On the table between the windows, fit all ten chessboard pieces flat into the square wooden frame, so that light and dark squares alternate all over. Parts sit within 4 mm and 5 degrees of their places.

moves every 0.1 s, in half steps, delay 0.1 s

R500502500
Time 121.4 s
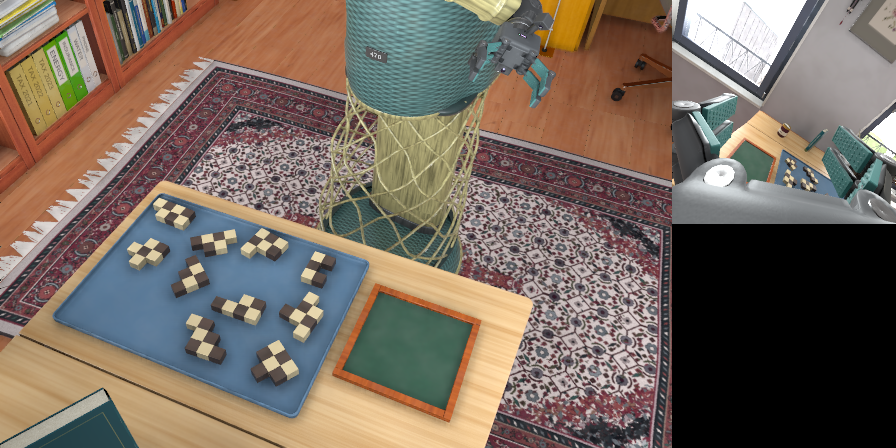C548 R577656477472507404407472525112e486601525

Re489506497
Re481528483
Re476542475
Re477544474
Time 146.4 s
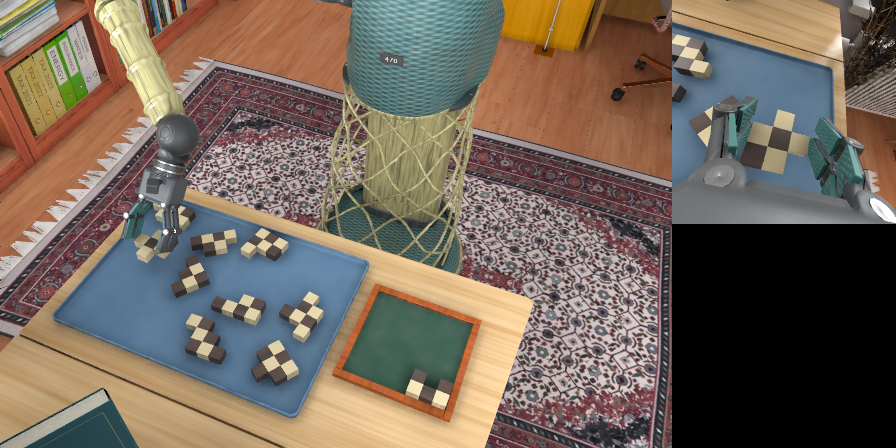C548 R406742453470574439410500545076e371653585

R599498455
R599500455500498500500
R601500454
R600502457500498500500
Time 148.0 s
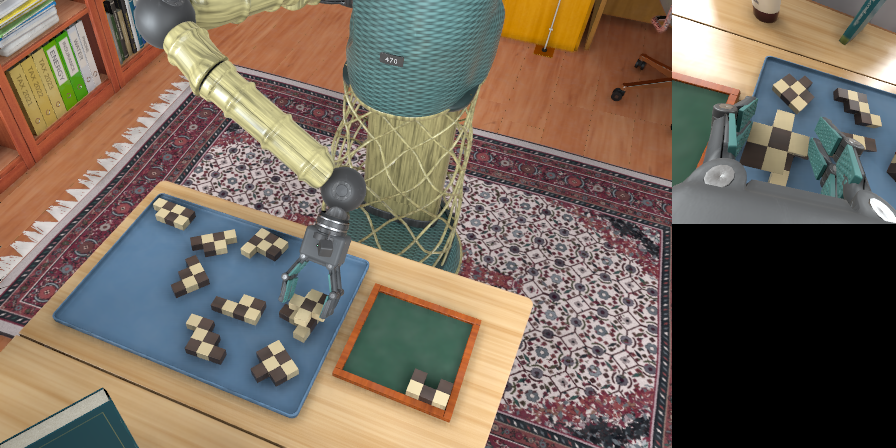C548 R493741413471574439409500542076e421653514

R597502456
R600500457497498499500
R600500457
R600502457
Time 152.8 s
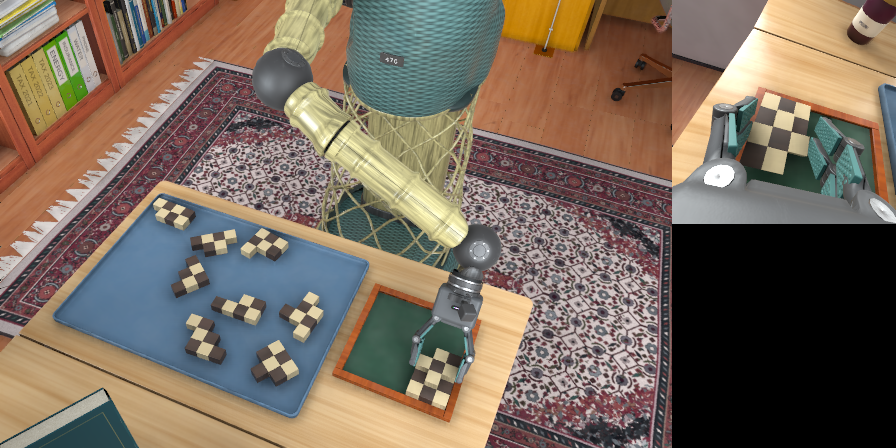C548 R549750388473573438408500540076e474668490

R500508500
R500512500
R500514500
R500512500
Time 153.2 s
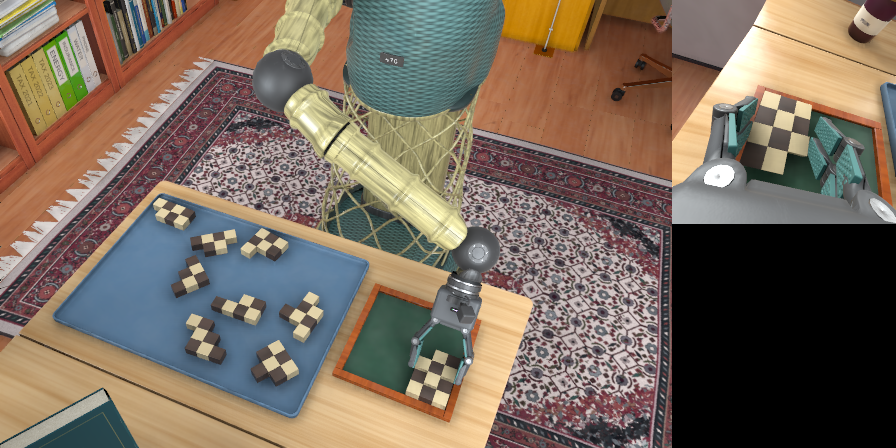C548 R549753388473574438408500540076e474669490

R500508500
R502504499
R501502497
hold
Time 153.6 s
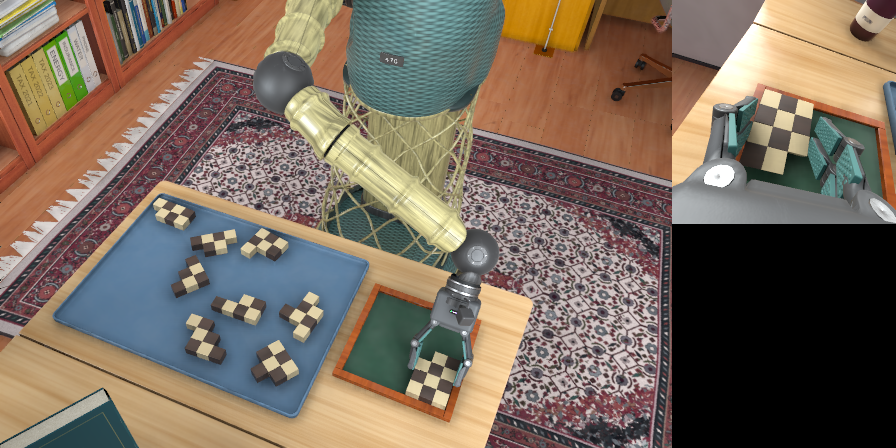C548 R549753387473574438408500540076e474670490

hold
hold
R500502500500502500510
R500502500500500500509
R500502500500500500500
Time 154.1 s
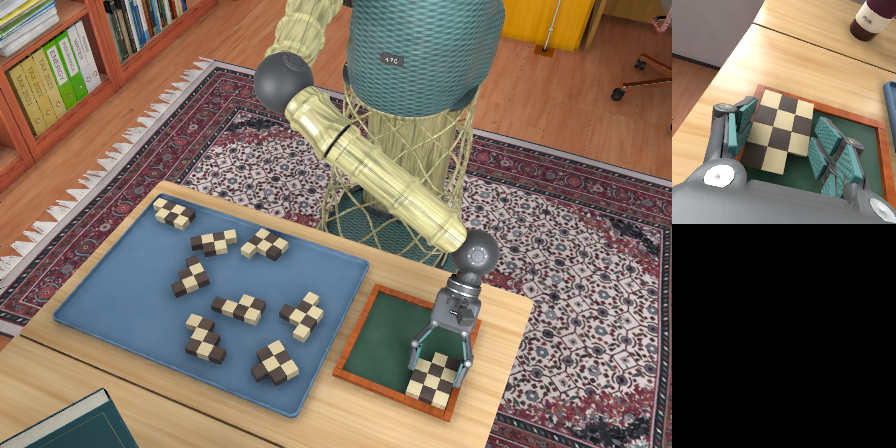C548 R549753387473574438409500540085e474670490

hold
R501494502
R501484502
R497468502500502500508
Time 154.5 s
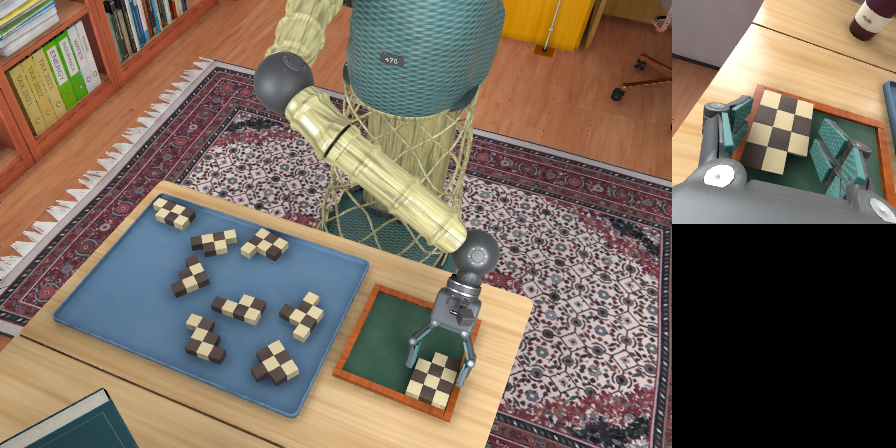C548 R549752387473574438409500540085e474669490

R489452504500508500500
R477448512500518500500
R465462519500528500500
R455474522500534500500
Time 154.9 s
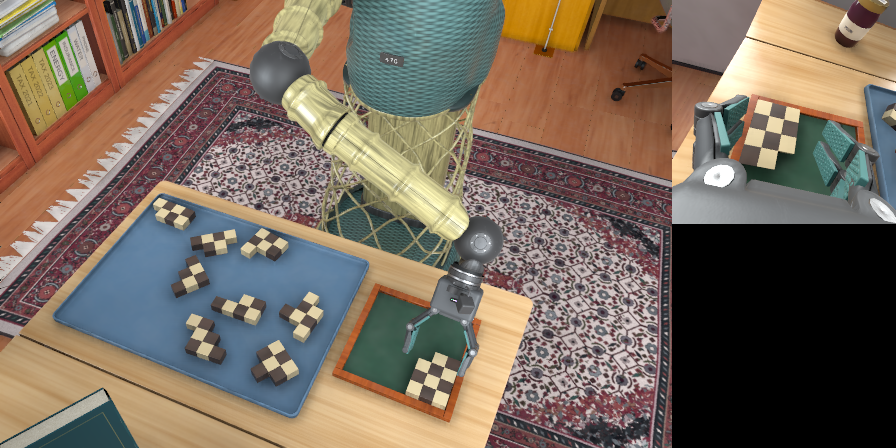C548 R545742389467574441413500549093e472662491

R450486525500538500500
R448494526501540502500
R447498529501540502500
R447502529500540500500
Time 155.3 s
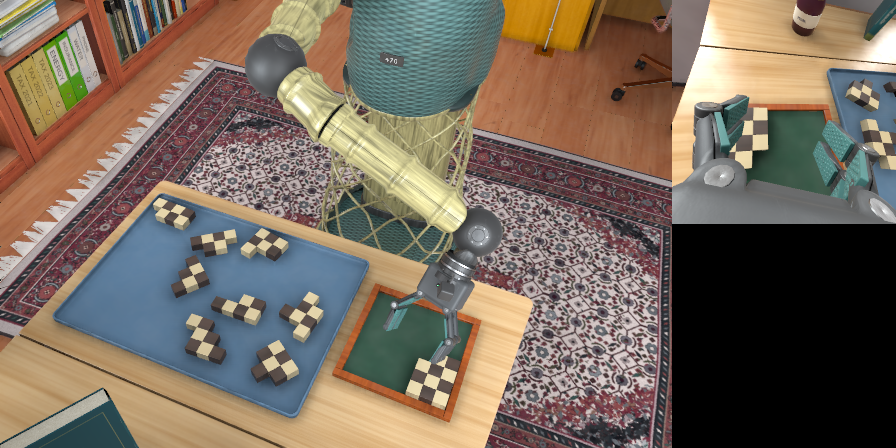C548 R534739395452574452430500571093e470661491

R447502529500540500500
R447504529501538502500
R447504529501538502500
R447504529501540502500
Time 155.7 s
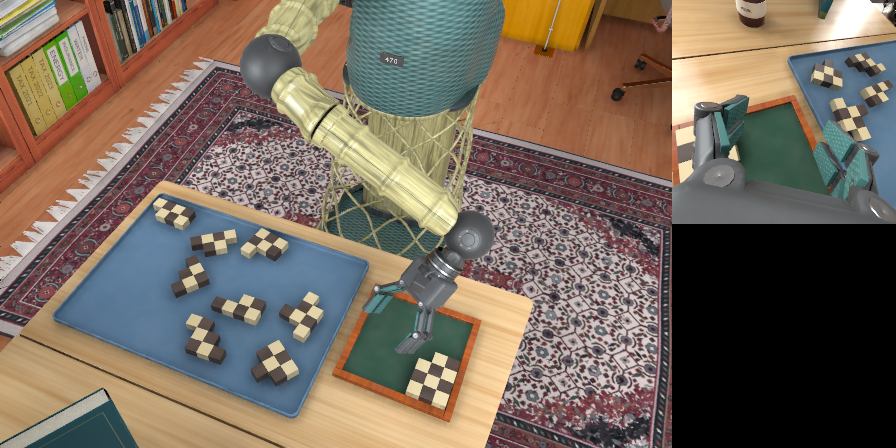C548 R523739402441574468453501588093e467662492

R447502529501540502500
R449504528500540500500e486494504
R449504528500538500500e493472504
R447502529501538502500e501450506
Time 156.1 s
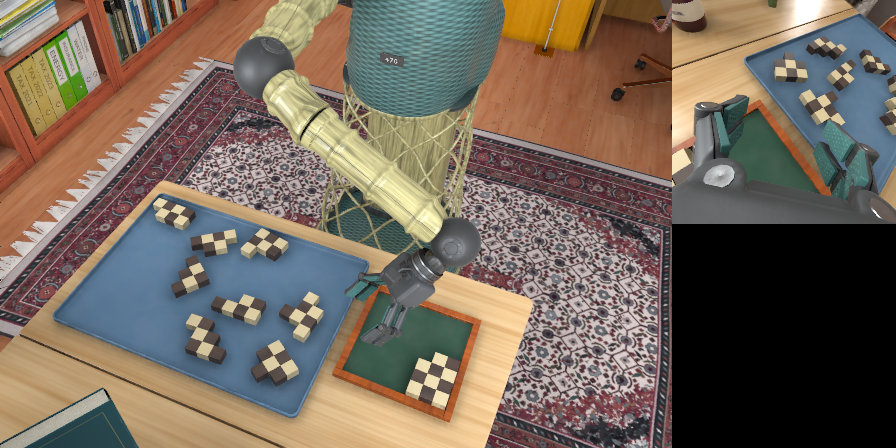C548 R512739408434574486481501598093e465661493

R450500530501538502500e499460505
R452500529502540499500e497462507
R449502528502540499500e501452509
R448502526500538500500e503448510
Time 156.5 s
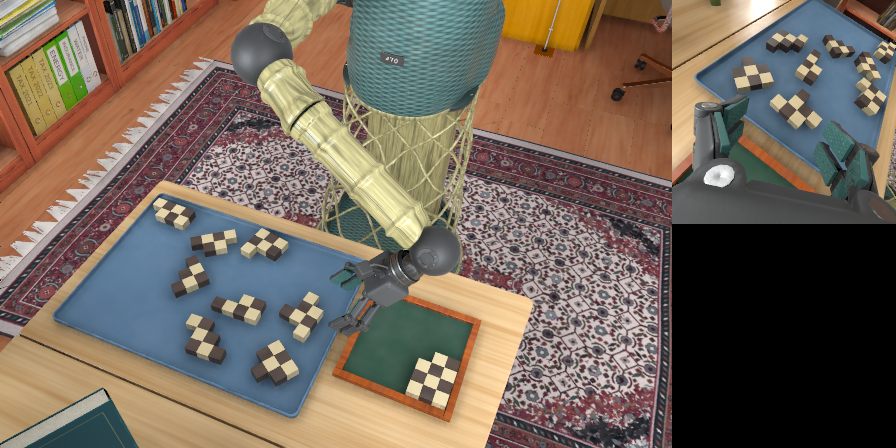C548 R500739414433574507510500600093e465653494

R452504529500538500500e505452509
R454506528500536500500e502458508
R456508524500534500500e500468507
R459516522500530500500e500474507
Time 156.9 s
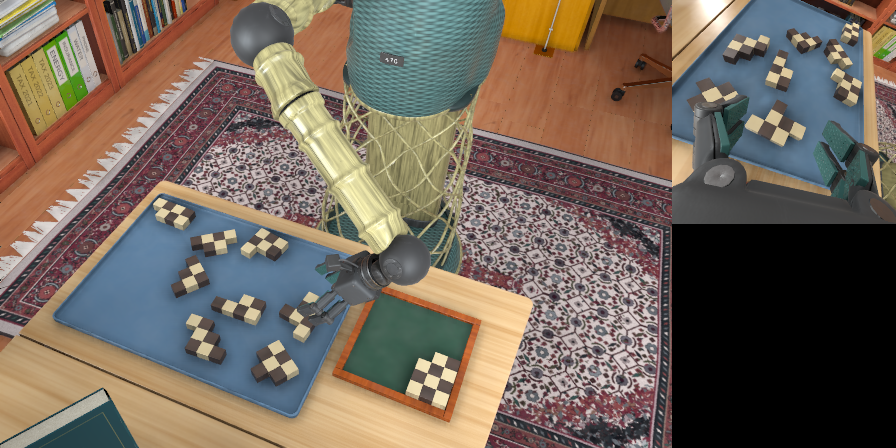C548 R490740421437574525537500593093e465646495

R463524520500522500500e493486504
R474528515502514499500e490496503
R486528508502508499500e491506501
R493520504e496502500
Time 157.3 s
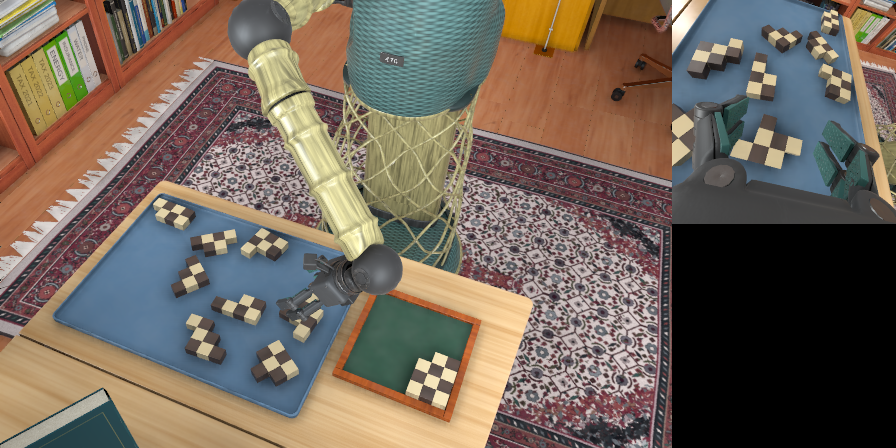C548 R483745424442574534551500586093e464647495

R499510503e498494501
hold
hold
hold
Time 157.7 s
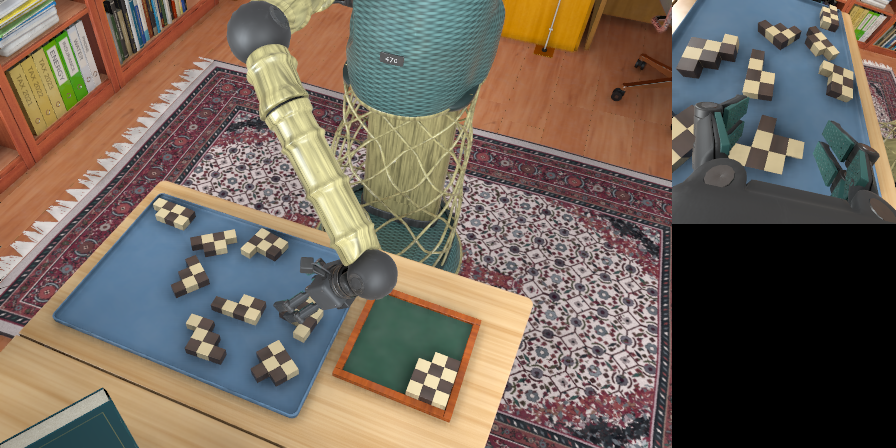C548 R483747425442574535551500586093e464647495

hold
hold
R502512503
R504524507
R504532507
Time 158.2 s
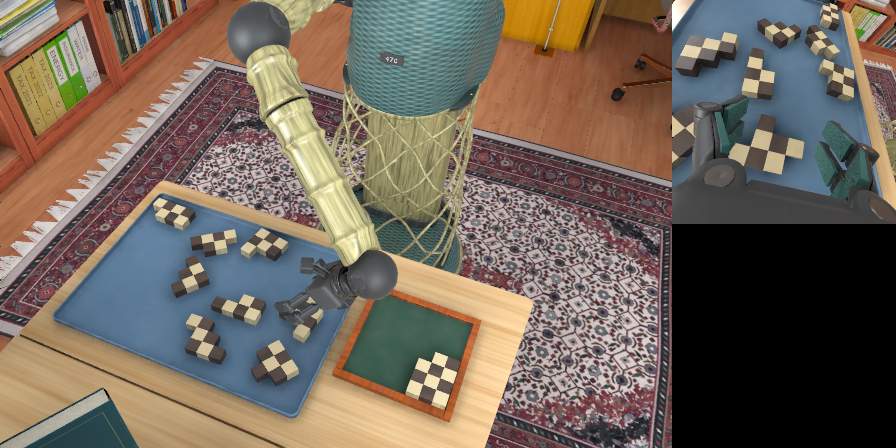C548 R483749426442574535551500586093e464648495

R504532502
R502524499
R500516500
hold
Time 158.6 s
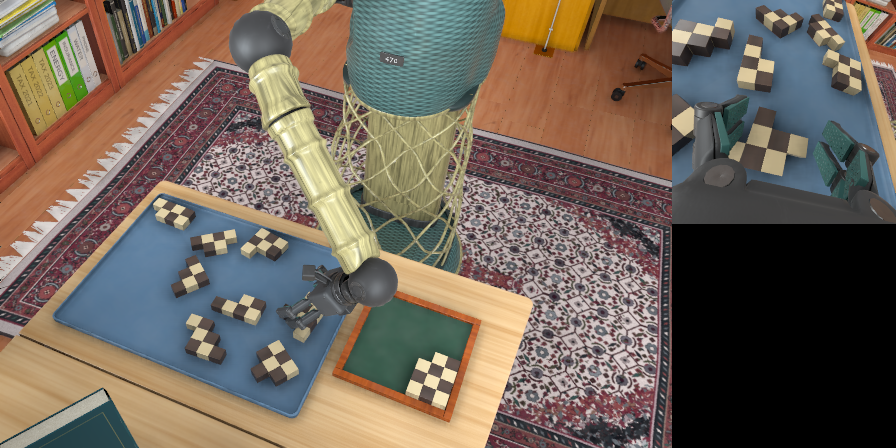C548 R483754426442574535551500586093e464651494

hold
R500500500498500501460
R502502499500500500460
R500502500500500500460
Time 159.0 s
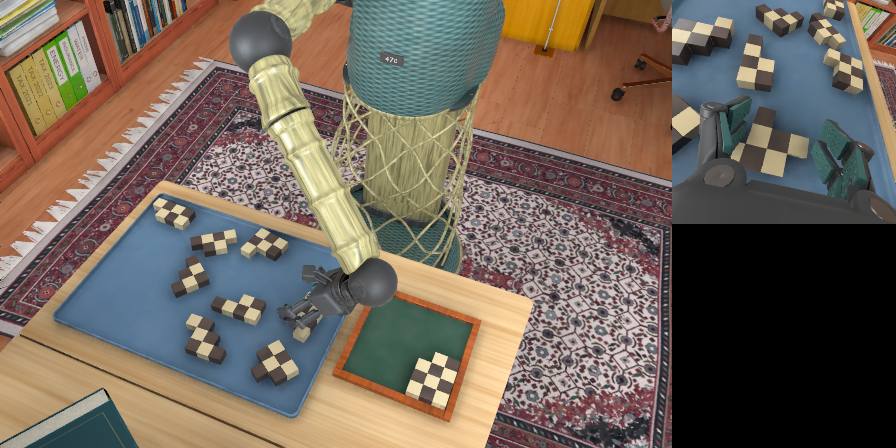C548 R483754426442574535551500586076e464651494

R500504500500500500490
R500500500500500500490
R500490500500500500490
R500476500
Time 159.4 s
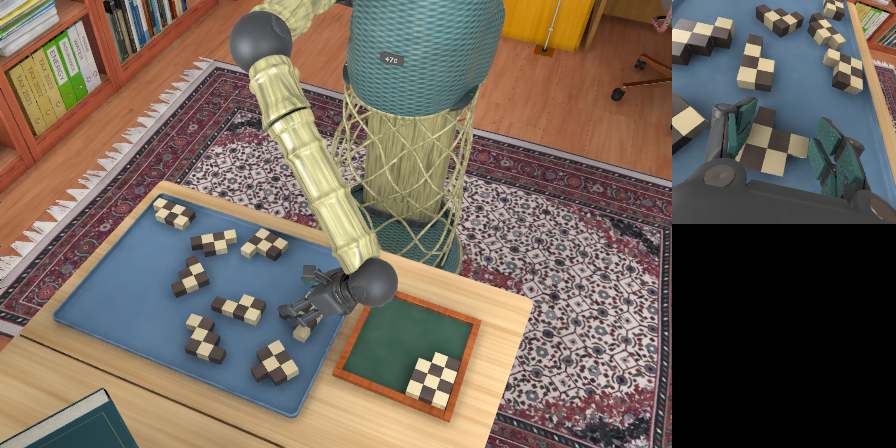C548 R483753426442574534551500586076e464651494

R503462498500496500500
R507458496500492500500
R514466492500484500500
R518478487500474500500
